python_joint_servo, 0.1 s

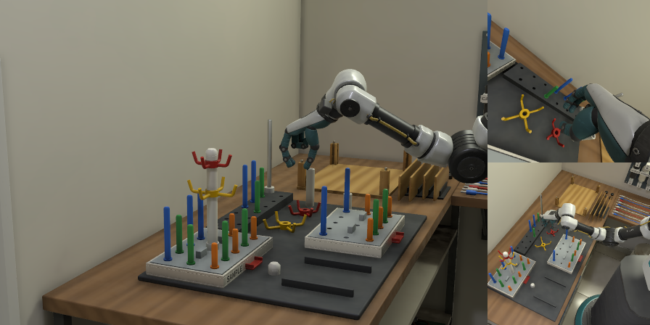R joints 21 23 100 2 -84 25, 525 -415 161, 5 -10 -99, 89 -45 9, 26, tips 15 27 124, 24 67 125, 6 67 125, -10 40 66, -22 39 60. Torso joints 439. Base. Camera 678 1271 541, -1 -98 -22, -100 1 0
arm.servo_j([0.366, 0.402, 1.749, 0.026, -1.475, 0.439])
arm.gripper.move(0.026)
arm.move_thumb(0.015, 0.027, 0.124)
arm.move_index(0.024, 0.067, 0.125)
arm.move_middle(0.006, 0.067, 0.125)
arm.move_ring(-0.010, 0.040, 0.066)
arm.move_little(-0.022, 0.039, 0.060)
torso.move(0.439)
base.move(0.000, 0.000, 0.000)

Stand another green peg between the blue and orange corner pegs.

arm.servo_j([0.528, 0.349, 1.480, 0.049, -1.342, 0.243])
arm.move_thumb(0.015, 0.026, 0.124)
arm.move_index(0.024, 0.067, 0.126)
